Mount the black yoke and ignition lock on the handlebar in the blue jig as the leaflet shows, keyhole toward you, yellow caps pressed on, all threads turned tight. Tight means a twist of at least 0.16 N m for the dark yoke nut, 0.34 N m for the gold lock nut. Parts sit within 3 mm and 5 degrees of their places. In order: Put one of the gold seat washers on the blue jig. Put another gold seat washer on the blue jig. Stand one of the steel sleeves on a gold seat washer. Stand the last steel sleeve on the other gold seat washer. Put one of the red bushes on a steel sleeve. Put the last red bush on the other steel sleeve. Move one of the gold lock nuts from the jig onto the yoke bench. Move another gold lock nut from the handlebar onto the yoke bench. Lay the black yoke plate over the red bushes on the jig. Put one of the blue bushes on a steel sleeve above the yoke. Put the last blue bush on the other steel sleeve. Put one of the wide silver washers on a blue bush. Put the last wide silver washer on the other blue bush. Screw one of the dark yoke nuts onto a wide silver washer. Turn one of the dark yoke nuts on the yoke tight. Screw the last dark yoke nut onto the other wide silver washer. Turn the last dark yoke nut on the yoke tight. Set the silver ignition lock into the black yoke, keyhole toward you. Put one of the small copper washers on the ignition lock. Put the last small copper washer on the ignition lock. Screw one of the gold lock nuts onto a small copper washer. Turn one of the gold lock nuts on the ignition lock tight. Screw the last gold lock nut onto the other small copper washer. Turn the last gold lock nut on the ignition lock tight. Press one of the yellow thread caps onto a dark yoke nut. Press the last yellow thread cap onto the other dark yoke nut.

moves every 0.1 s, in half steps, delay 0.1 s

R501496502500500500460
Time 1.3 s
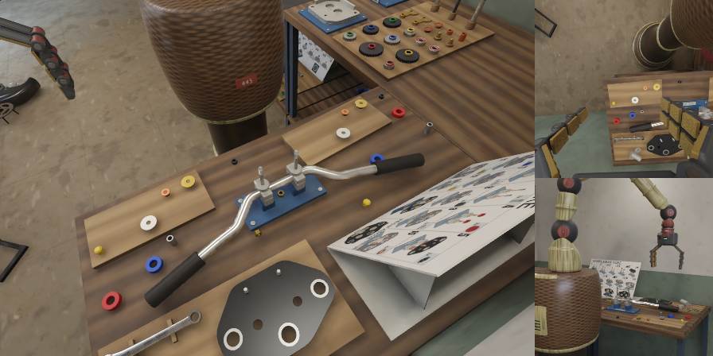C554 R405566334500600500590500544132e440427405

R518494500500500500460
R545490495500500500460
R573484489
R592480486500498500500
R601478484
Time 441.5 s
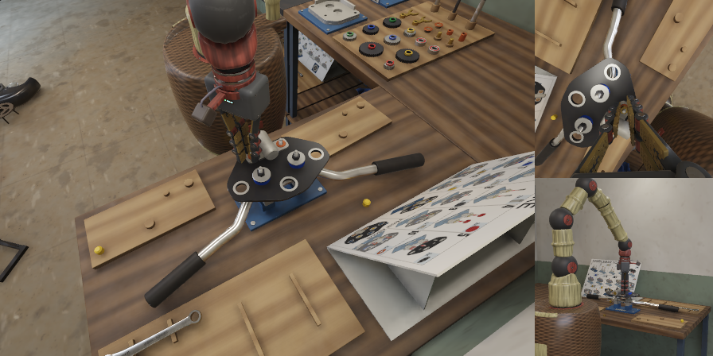C554 R485609345500600500414500551013e469465415

R498496500500512500500
R498496500500512500500
R498496500498512500500
R498496501498512500500
R498498501500500500500
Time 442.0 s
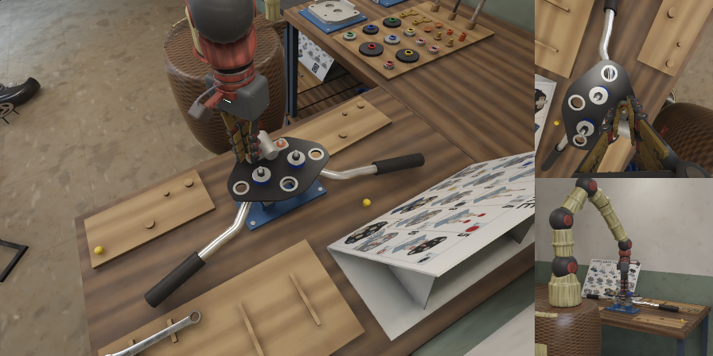C554 R485610345500600500418500558013e469465415

hold
hold
hold
hold
R498496501500510500500
R498496501498520500500
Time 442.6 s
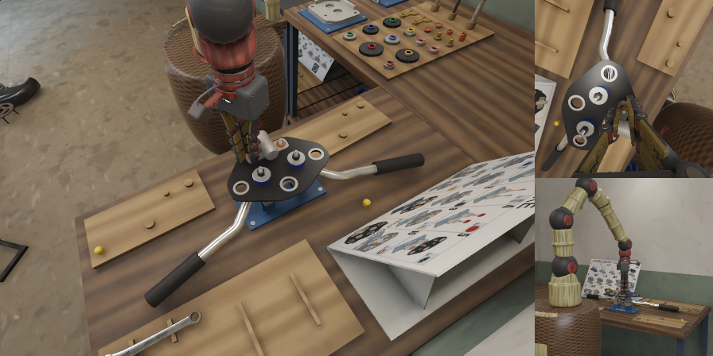C554 R485610345500600500418500558013e469465415

R498498501498526500500
R498496501500526500500
R498496501500522500500
R498498501500516500500
R500498502500512500500
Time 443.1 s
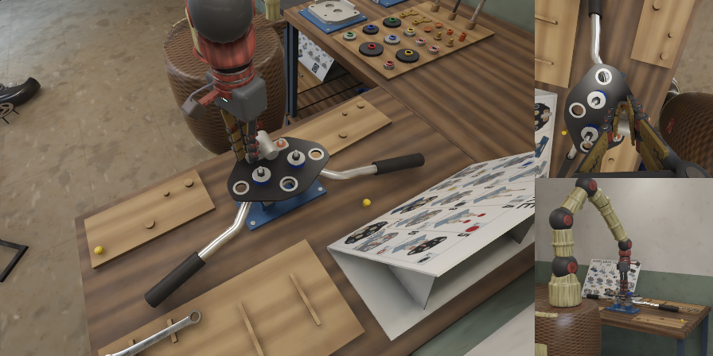C554 R485609346500600500429500571014e469465415

R500498500500512500500
R500498500500512500500
R500498500498510500500
hold
hold
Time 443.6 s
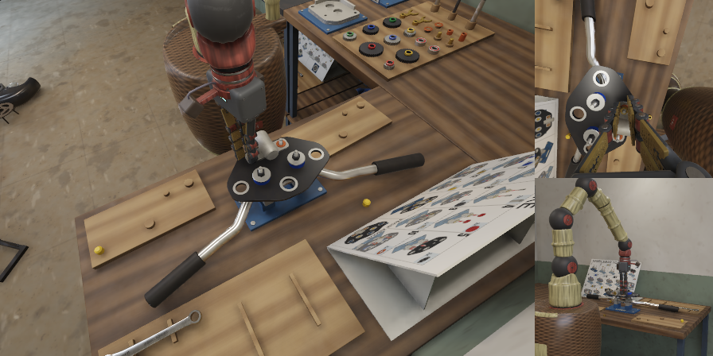C554 R485610346500600500435500576014e469465415

R500496500500504500500
hold
hold
hold
hold
R500498502498512500500
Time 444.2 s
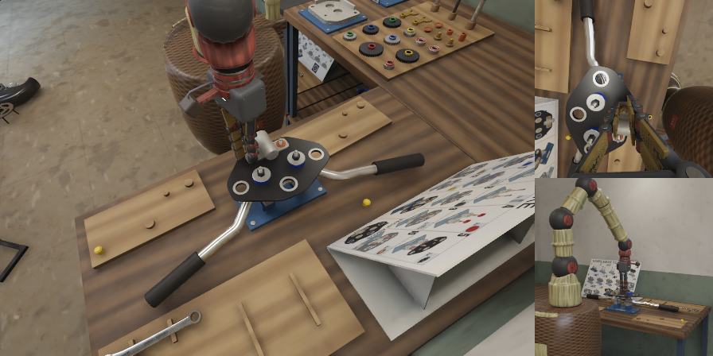C554 R485609346500600501435499576014e469465415

R500498502498522500500
R500498502498528500500
R500498502500528500500
R500498502500518500500
hold
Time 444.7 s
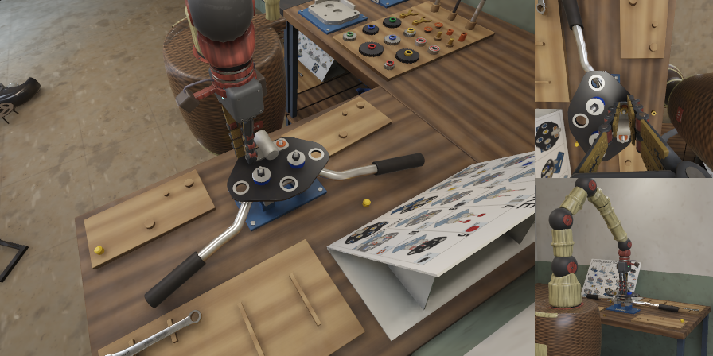C554 R485609346500600500450500586014e469464416

hold
R500498500500510500500
R500498502500518500500
R500498502498520500500
R500498502498518500500
